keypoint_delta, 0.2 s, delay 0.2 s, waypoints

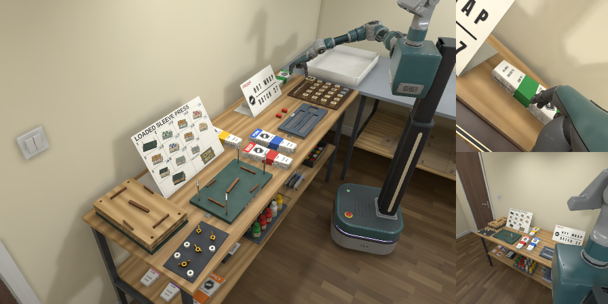R 455 979 2082, 1 100 -1, -88 1 48, 94, tips 15 -8 124, 24 101 126, 6 102 125, -10 40 66, -22 39 59. Base. Camera 1062, 0 61 79, 100 0 0

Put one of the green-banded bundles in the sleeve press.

R450500540504500498496500502t500500500i500500500m500500500r500500500l500500500 B500500500
